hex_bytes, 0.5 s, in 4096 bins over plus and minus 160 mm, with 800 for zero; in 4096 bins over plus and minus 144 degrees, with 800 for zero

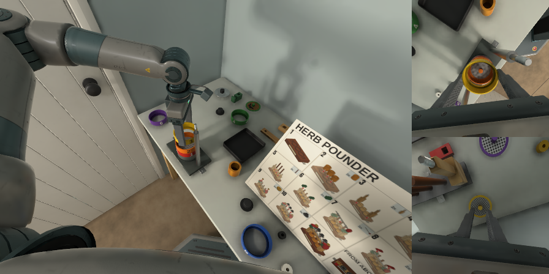R 783 546 -6, 0 100 0, -15 0 99, 31. L -76 476 393, 0 100 0, -18 0 -98, 89. Base. Head 8 52. Camera 623, 0 79 61, 100 0 0

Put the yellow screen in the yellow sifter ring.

7EC800A65800800800C207F680693B800800800585800800800800800
